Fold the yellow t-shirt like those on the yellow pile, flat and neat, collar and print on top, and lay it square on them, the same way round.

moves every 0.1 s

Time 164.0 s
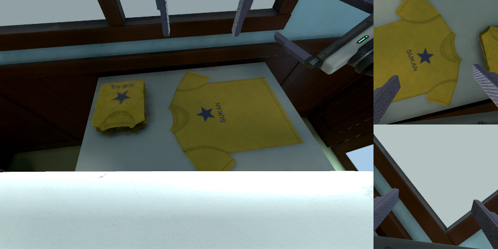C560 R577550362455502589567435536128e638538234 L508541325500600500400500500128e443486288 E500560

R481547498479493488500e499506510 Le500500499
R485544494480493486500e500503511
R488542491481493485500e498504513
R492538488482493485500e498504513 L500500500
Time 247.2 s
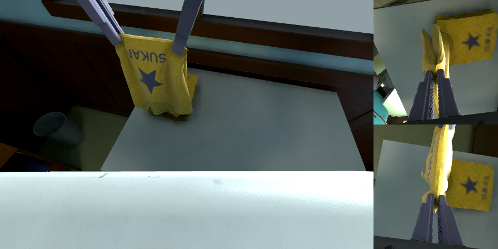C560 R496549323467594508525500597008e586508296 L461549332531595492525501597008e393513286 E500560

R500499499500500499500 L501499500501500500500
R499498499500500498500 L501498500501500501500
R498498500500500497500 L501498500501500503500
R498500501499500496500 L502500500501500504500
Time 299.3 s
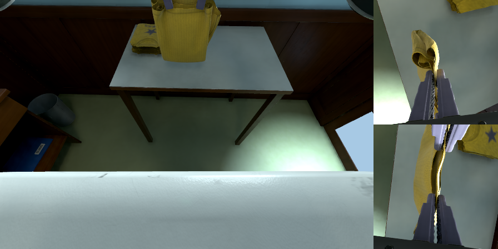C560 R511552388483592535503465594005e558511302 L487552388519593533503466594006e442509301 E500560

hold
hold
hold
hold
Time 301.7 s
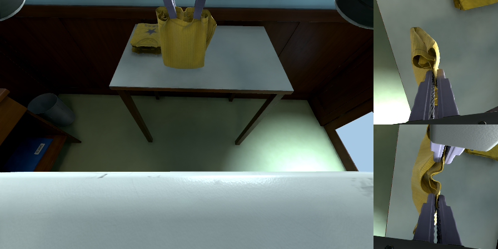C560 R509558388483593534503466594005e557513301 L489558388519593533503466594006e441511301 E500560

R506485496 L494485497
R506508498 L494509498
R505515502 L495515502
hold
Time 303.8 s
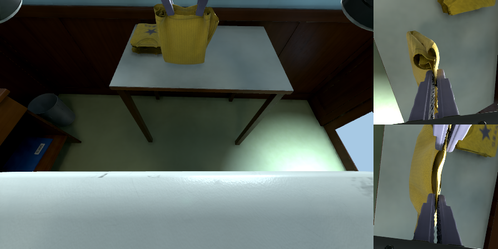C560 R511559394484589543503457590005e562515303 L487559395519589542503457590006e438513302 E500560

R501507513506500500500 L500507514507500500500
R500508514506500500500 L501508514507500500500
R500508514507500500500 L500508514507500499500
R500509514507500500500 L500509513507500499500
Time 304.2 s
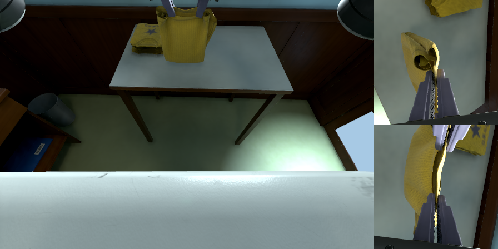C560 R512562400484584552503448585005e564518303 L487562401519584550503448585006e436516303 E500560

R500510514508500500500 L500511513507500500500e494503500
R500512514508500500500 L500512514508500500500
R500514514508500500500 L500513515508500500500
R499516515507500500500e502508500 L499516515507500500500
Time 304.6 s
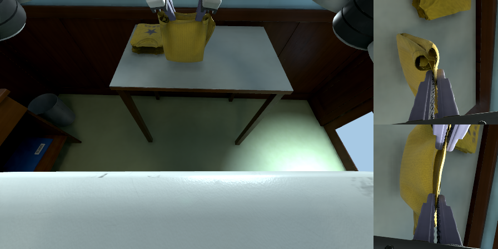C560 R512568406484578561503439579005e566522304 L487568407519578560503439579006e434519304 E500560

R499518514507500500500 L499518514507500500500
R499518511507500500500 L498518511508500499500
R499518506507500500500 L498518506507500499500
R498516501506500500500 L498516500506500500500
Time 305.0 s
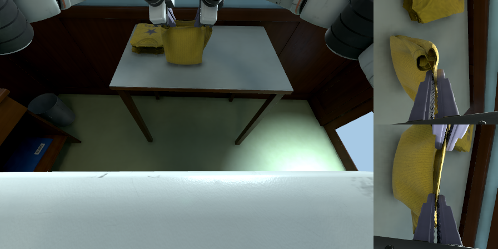C560 R511576411485571569503431572005e567526305 L487576412520571568502431572006e431523304 E500560

R497515492505500500500 L497515492505500500500
R497514483505500499500 L496514484504500500500
R498514479504500499500 L496514479504500500500
R497514479504500500500e517499496 L497514478504500500500
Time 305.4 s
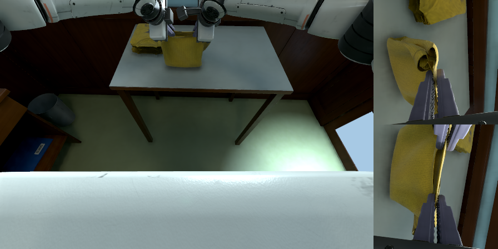C560 R510582405485566574502425567005e574528304 L485583406520566573502426567006e422523303 E500560

R497514480505500500500 L498514480505500500500e483499495
R498514480506500500500 L498514481506500500500e485503496
R499514480506500500500 L498514481506500500500e484509496
R498514481507500500500 L498514481506500499500e484512496
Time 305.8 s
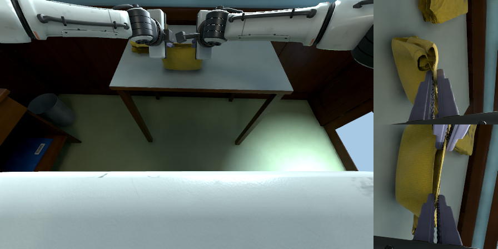C560 R509589396485559579502420560005e580530303 L484589397520559578502420560006e414525301 E500560

R498514482507500500500 L498513481507500499500
R499514482507500500500 L498514482508500500490
R499514482508500499500 L499514483508500500500
R498514483508500499500 L498514483508500500500
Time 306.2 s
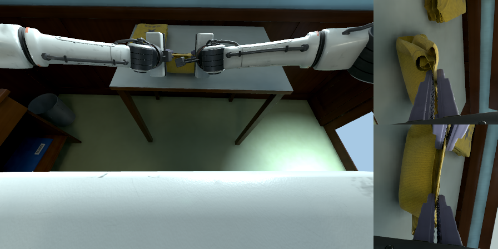C560 R508595387485550585501414551005e583537302 L483595388520550584502414551006e408533299 E500560

R498515484508500500500 L498514484508500500500
R498515485508500500500 L498515485509500500500
R498515486509500500500e497519499 L498515486509500500500
R497516486509500500500 L498516486509500500500
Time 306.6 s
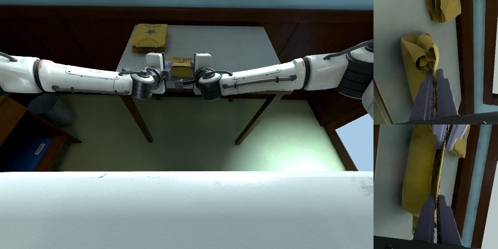C560 R507602381485539591501408539005e583545301 L483602381521539590501408539005e405544297 E500560

R498516486509500500500 L498516486508500500500
R498515487508500500500 L498515487508500500500e501520496
R498515488508500499500 L499515488508500500500e502519496
R499515489508501499500 L499515489509500499500e503520496
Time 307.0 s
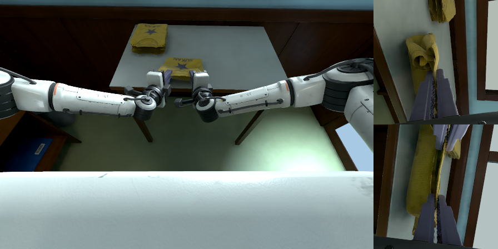C560 R506608375485527595501404527005e581554300 L482609376521528594501404528005e405553295 E500560

R500516490508500500500 L499515490508500499500e504520496
R499515491508500500500 L500515491507500500500
R499514491507500500500 L500515492507500500500
R500514492506500500500 L499514492507500500500
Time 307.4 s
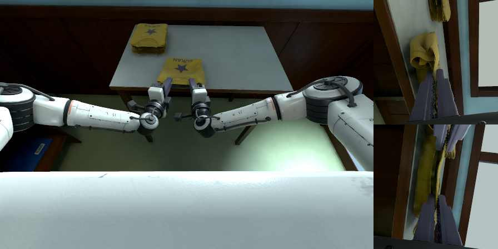C560 R506615370486516598501401516005e578563298 L482615371521516596500401517005e407562293 E500560

R500514493506500500500 L500513493507500500500
R500513494506500500500 L500513494506500500500
R500512495506500499500 L500512494506500500500
R500511495506500499500e490511496 L500512495505500500500
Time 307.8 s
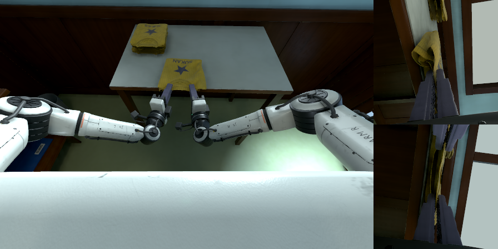C560 R506621368486507599500400507005e575570295 L482621369521507597500400507005e410569291 E500560

R500511495505500500500 L499511496505500500500
R500509496504500500500 L500509496504500500500
R500506498 L500506497
hold
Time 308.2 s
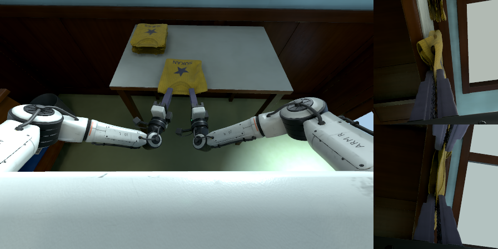C560 R506625366486501599500400501005e571574294 L481625367521502598500400502005e412574289 E500560

hold
hold
hold
L500500501501500500500
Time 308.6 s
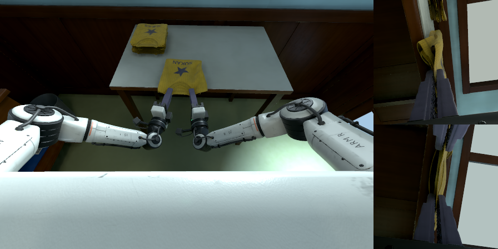C560 R506625366486501599500400502005e571574294 L481625367521502598500400502005e412574289 E500560

hold
L500500500
R500500500501500500515 L500499499500500500515
hold
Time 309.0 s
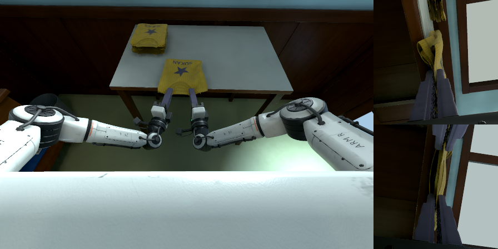C560 R506625366486501599500400501005e571574294 L481625367521501598500400501005e412574289 E500560

R500500500500500500535 L500499500501500500535
R500501500 L500500501
R500501500500500500540 L500502500500500500534
R500502499500500500532 L500502500
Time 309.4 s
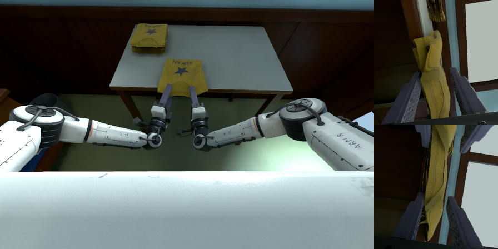C560 R506625366486501599500400501048e571574294 L481625367521501598500400501060e413574289 E500560

R500502499500500500522 L500502499500500500510
R500502496 L500502496
R499501492 L500502492
R499501484 L499501484e497501498
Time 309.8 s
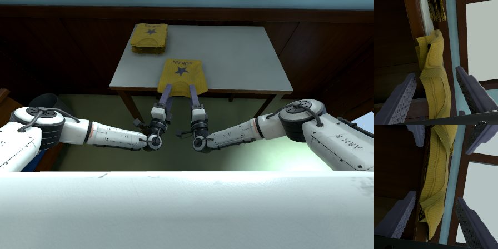C560 R506626364486501599500400501070e571575293 L481626365521501598500400501070e412575288 E500560

R499502478 L499501477e496502497
R500502473 L499502473e495504495
R501502472e509512490 L500502472
R507502479e513511490 L506502479
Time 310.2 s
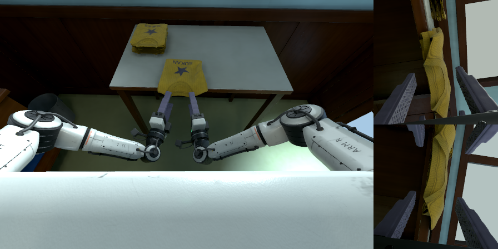C560 R506627353486501599500400501070e574579290 L481626354521501598500400501070e410576287 E500560

R514502488 L513502488500499500500
R519501492 L519502492500498500500
R522501492e522500493 L521501493500498500500
R525500492e526502489 L524500492500498500500
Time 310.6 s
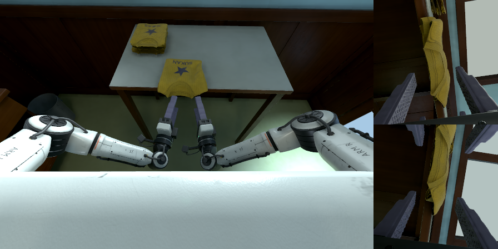C560 R514627348486501599500400501070e582579288 L488627349519501598500400501070e416581286 E500560

R526500492 L525500492500498500500
R527500495 L526500495500498500500
R527500498e524495491 L525500498500498500500
R526500500e525497487 L524500499500498500500
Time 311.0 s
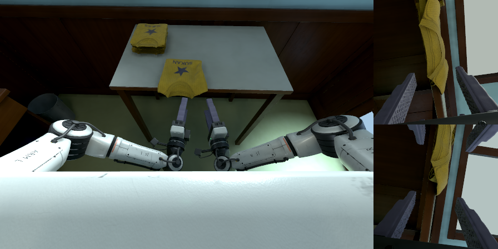C560 R526627346486501599500400501070e593578283 L500627347516501599500400501070e427585286 E500560

R524500500 L523500499500498500500
R521500500 L520500500
R516500500 L515500500500499500500
R509500500 L508500500
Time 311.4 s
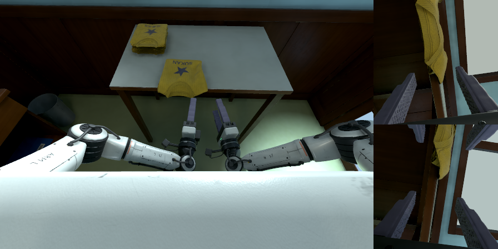C560 R535628346486501599500400501070e600576280 L508627347513500599500400500070e435588284 E500560

hold
L500500500
hold
L500500501
L500500506e502496504
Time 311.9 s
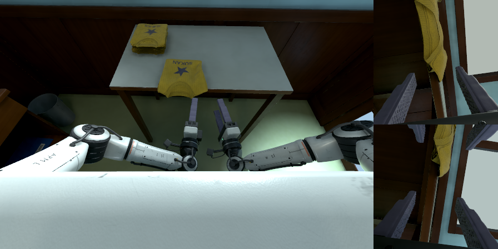C560 R536627346486501599500400501070e601576279 L509627347513501599500400500070e436588284 E500560

L501500512
L501500517
L501500520
L501500522499500500500
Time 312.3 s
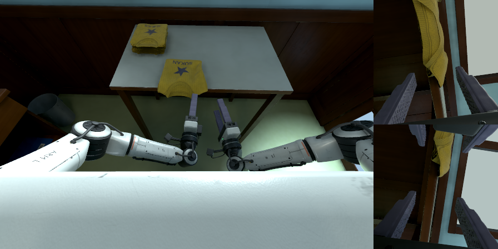C560 R536627346486501599500400501070e601576279 L509627354513500599500400500070e438586286 E500560

L501500521
L501500518
L501500514
L501500508
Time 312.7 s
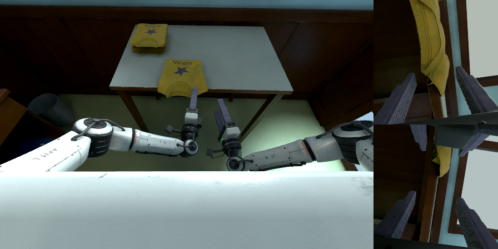C560 R535627346486501599500400501070e601576279 L510627362513501599500400501070e439585287 E500560

hold
hold
hold
L499498500500500500492
L499496500500500500484
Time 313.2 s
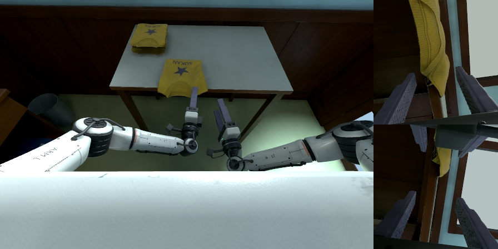C560 R535627346486501599500400501070e601576279 L510627363513501599500400501070e439585287 E500560

L500495501
L500494501500500499486
L500493501e498494505
L500493501500500500492
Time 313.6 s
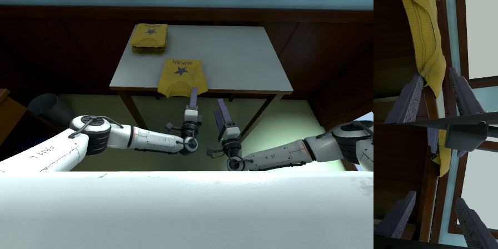C560 R535627346486501599500400501070e601576280 L510624363513501599499400501046e438583289 E500560

L500494501
L499494501500500500492
L500495501
L501496500
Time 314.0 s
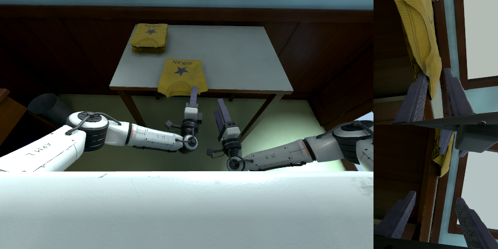C560 R535627346486501599500400501070e601576279 L510621363513501599500400501030e437581290 E500560

hold
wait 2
L500500500
L500499501
L501498504501500501500
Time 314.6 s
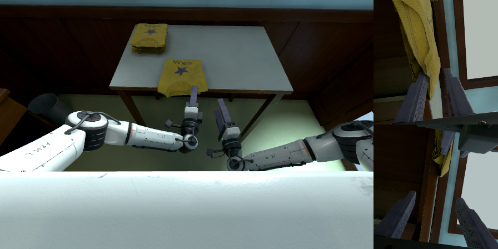C560 R536627346486501599500400501070e601576280 L510621364513501599500400501030e437581290 E500560

L501497506501500501497
L501498506
L500499505500500500485
L500500504
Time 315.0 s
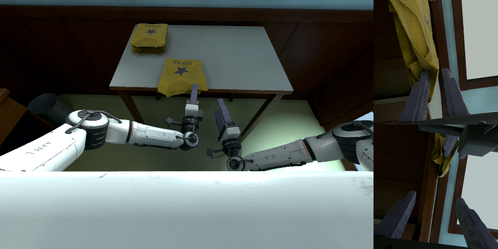C560 R536627346486501599500400501070e601576279 L510620366513500599500400500015e438581291 E500560

L500501502500500500477
L500502501
L500503500
L500503500
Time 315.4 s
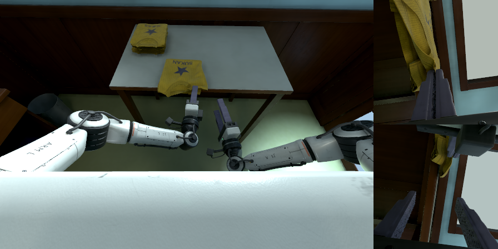C560 R535627346486501599500400501070e601576279 L510621367513500599500400500002e438581290 E500560

hold
hold
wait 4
L499495502496501501500
L498490504493503502500
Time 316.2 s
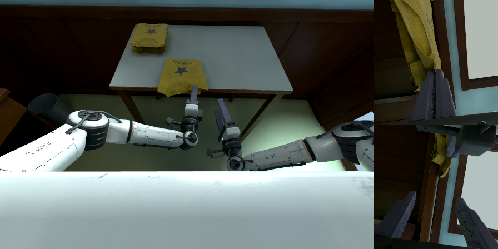C560 R535627346486501599500400501070e601576279 L510620367514503599501400503002e437580291 E500560

R499500500500499500500 L497486505491505502500
R497500502 L496485505489505502500
R494499504500498500500 L496483506488506503500e476471512
R490499506500497500500 L497482506487506504500e477467512
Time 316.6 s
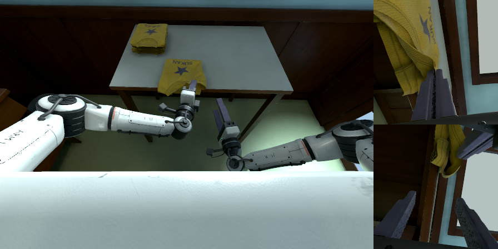C560 R534627347484501599500400501070e600576280 L509614369521519596506402519002e426570296 E500560

R487500507500497500500 L496481506487506504500e478466510
R486499508500497500500 L496481506487507503500
R486499509500496499500 L496482505487506503500
R485499510500495499500 L497484504488505503500
